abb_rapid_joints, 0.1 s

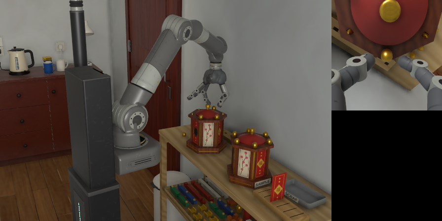R joints -4 33 21 84 -35 78 -112, 634 198 215, 0 0 -100, -47 88 0, 36, tips 0 -31 176, 30 125 157, 0 28 179, -30 125 157. Torso joints 746. Base. Camera -559 -1283 826, 49 81 -33, 85 -52 0
MoveAbsJ [-4.4,32.9,21.2,83.6,-34.6,78.1,-112.3], vmax, fine, tool0;
g_MoveTo 35.9;
Set_thumb [0.0,-30.8,175.9];
Set_index [30.3,124.6,157.1];
Set_middle [0.0,28.4,178.5];
Set_ring [-30.3,124.6,157.1];
Set_torso [746.1];
Set_base [0.0,0.0,0.0];

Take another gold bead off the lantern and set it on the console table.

MoveAbsJ [-4.5,33.7,21.2,84.5,-34.2,75.8,-111.1], vmax, fine, tool0;
g_MoveTo 26.6;
Set_thumb [0.0,-25.8,175.9];
Set_index [30.3,124.1,157.3];
Set_middle [0.0,22.5,178.5];
Set_ring [-30.3,124.1,157.3];
